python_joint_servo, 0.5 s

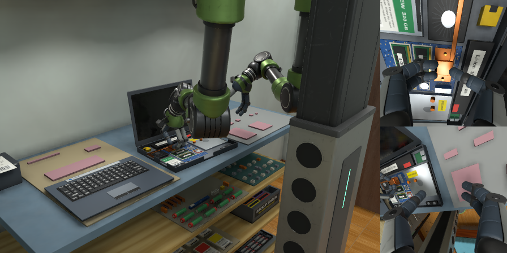R joints 38 -5 110 60 -112 85, 411 -312 970, 19 25 -95, -24 -92 -30, 70, tips 0 -44 146, 12 43 147, -12 43 147. L joints -37 6 85 -25 -59 -141, 484 -35 867, -1 2 -100, 100 -8 -1, 19, tips 0 18 129, 12 -18 130, -12 -17 131. Torso joints 748. Base. Camera -419 865 1441, 63 -69 -36, -74 -68 2
right.servo_j([0.669, -0.094, 1.915, 1.056, -1.958, 1.486])
right.gripper.move(0.070)
right.move_thumb(0.000, -0.044, 0.146)
right.move_index(0.012, 0.043, 0.147)
right.move_middle(-0.012, 0.043, 0.147)
left.servo_j([-0.652, 0.104, 1.490, -0.430, -1.038, -2.464])
left.gripper.move(0.019)
left.move_thumb(0.000, 0.018, 0.129)
left.move_index(0.012, -0.018, 0.130)
left.move_middle(-0.012, -0.017, 0.131)
torso.move(0.748)
base.move(0.000, 0.000, 0.000)

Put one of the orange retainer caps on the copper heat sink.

left.servo_j([-0.653, 0.104, 1.490, -0.429, -1.038, -2.464])
left.gripper.move(0.028)
left.move_thumb(0.000, 0.023, 0.128)
left.move_index(0.012, -0.023, 0.130)
left.move_middle(-0.012, -0.023, 0.131)
